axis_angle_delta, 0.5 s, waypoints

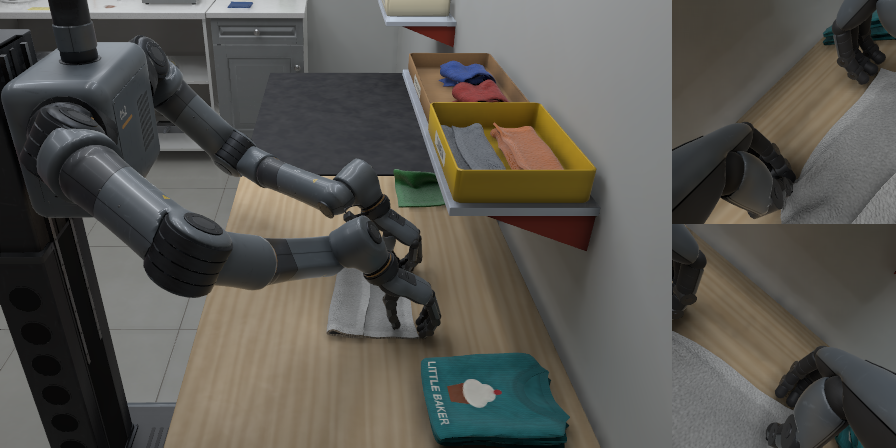R 631 -160 24, -1 0 -100, 100 0 -1, 29, tips 16 24 123, 26 70 125, 6 69 124, -15 70 121. L 632 28 17, -2 0 -100, -98 21 2, 0, tips 17 -47 120, 24 -56 124, 6 -57 125, -13 -51 121. Base. Camera 477 -1061 782, 1 86 -51, 100 -1 0

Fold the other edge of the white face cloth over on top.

right position: 0.1 0.0 -0.8; rotation: -0.23 0.83 -0.51 0.1; gripper: 2.9; thumb: 0.0 0.0 0.0; index: 0.0 0.0 0.0; middle: 0.0 0.0 0.0; ring: 0.0 0.0 0.0
left position: -0.1 0.1 -0.6; rotation: 0.29 0.95 0.12 0.5; thumb: 0.4 -2.5 -1.5; index: -0.2 2.0 -1.0; middle: 0.0 1.3 -0.6; ring: 0.0 0.0 0.0
base: 0.0 0.0 0.0
